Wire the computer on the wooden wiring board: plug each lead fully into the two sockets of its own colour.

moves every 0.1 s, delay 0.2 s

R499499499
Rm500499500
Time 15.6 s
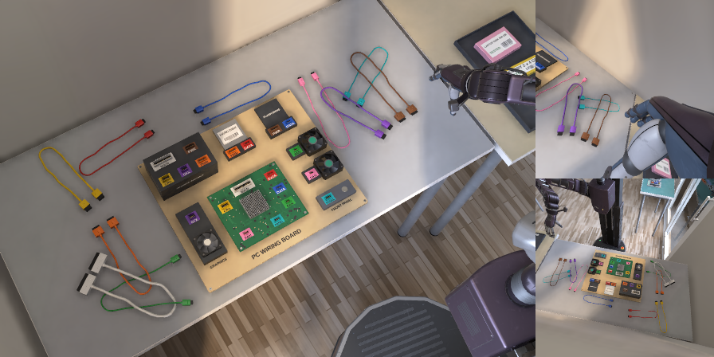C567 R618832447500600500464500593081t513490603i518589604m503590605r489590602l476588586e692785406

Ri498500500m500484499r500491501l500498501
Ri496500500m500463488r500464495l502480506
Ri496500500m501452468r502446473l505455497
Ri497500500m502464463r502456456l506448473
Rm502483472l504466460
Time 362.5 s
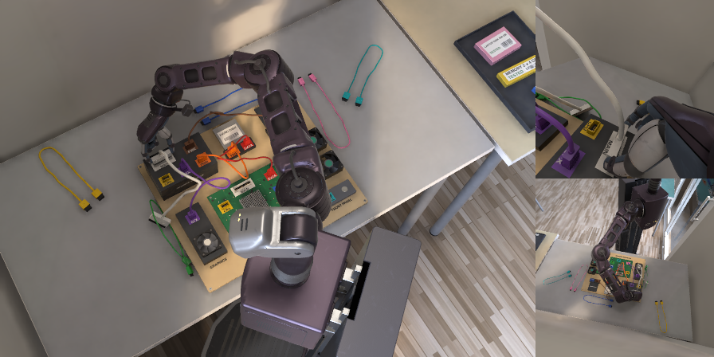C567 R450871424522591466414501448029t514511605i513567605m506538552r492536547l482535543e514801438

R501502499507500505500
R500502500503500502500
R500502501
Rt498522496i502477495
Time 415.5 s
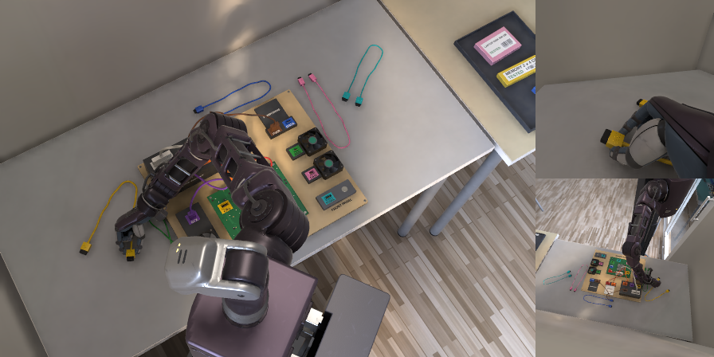C567 R433889369501575434400500498008t512525605i513554606m506537556r492535550l482534545e491802403

R518465494521495506500t502518494i502482494r500501498
R519472495521495506500t503520493i503480493m500501499
R520477497521495506500t503522492i504479491
R520481498521495506500e526492504
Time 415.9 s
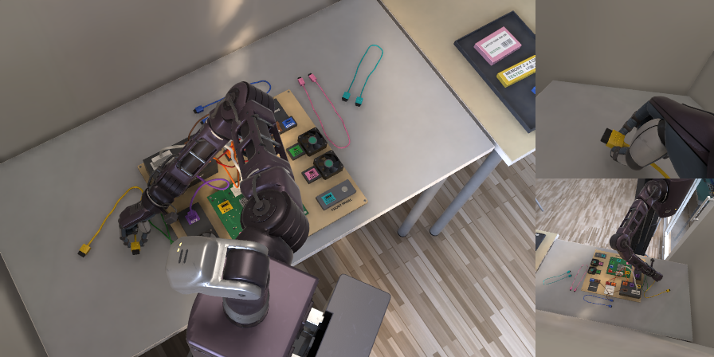C567 R439873368498590456401493491007t512525604i513553606m506537554r492536548l482535543e505791413

R522485499521495506500t503518494i498481493m500500499e522492503
R522489499520495506500t508520493i492481492
R524491500521495506500t512517494i492482492
R525494501521495506500t512515495i499483493
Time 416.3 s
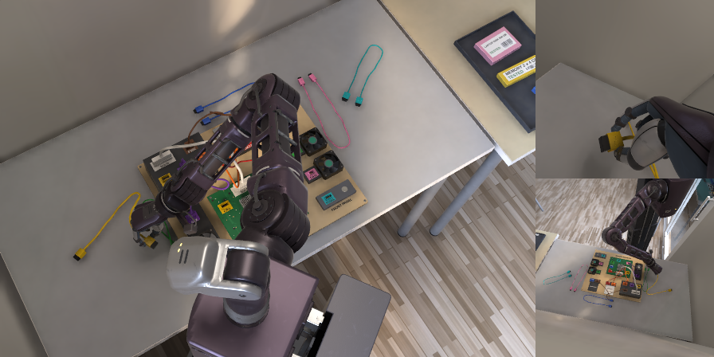C567 R447865368491598485402488481003t507528603i525549605m506538553r491536547l481535543e517787415

R525497502521495505500t505510497i501490497
R526500503521495505500t499510497
R527501504522495506500t496510497i501490497
R527503504521495506500
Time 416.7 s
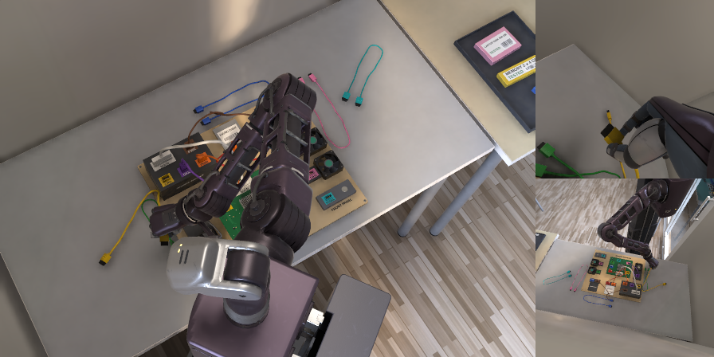C567 R457862370482597514405487471007t519525604i513553606m506538552r491536547l481535543e525787414

R528504505521496506500
R528506507521496506500
R529509508521495506500
R531511510522495506500
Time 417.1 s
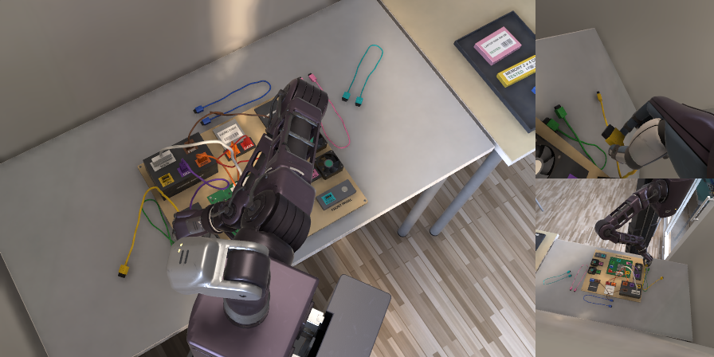C567 R470863374471585544409490460008t515525604i513554606m506538552r491536547l481535543e532789412

R533514512522495506500
R534519518520495506500t499511497i502488496
R533524523516496505500e511510492
R525527529510498503500t499513496i502486495e510507493
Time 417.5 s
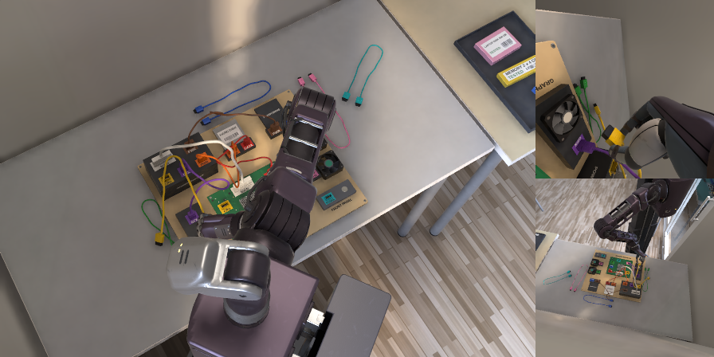C567 R483868380460565565413496451008t515525604i513554606m506538552r491536547l481535543e537793409

R514527532t500511497i502488497
R501520529t501514496i502486496
R492511522t502516495i503484495
R492504512t501513496i502486495
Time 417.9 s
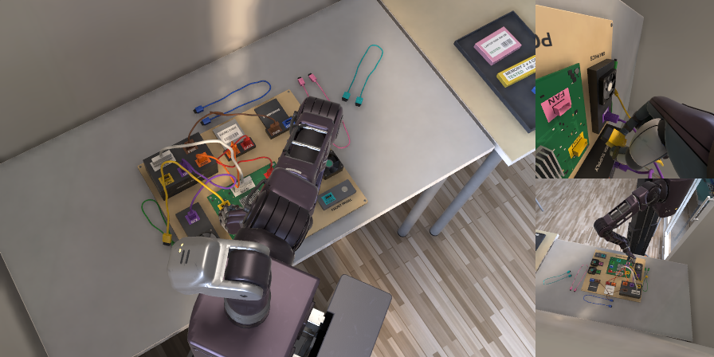C567 R492878392456555571415498448008t513525604i513554606m506538552r491536547l481535543e539795407

R497501504t501510497i502489497
R499500500
hold
hold
